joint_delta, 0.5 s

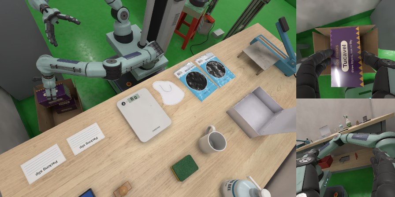R joints 2 26 -3 100 31 105 -44, 543 -45 866, -13 99 -7, 91 9 -40, 152, tips 0 -92 177, 15 90 178, -15 90 178. L joints 9 67 50 68 -97 81 101, 777 58 537, 24 -5 -97, -23 -97 0, 84, tips 0 55 177, 15 -47 178, -15 -55 178. Torso joints 128. Camera 708 782 1576, -40 -28 -87, -79 58 18

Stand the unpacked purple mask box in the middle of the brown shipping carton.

R497495500498500502507500 L499496505497499509494485t500486499i500504500m500519498 T469
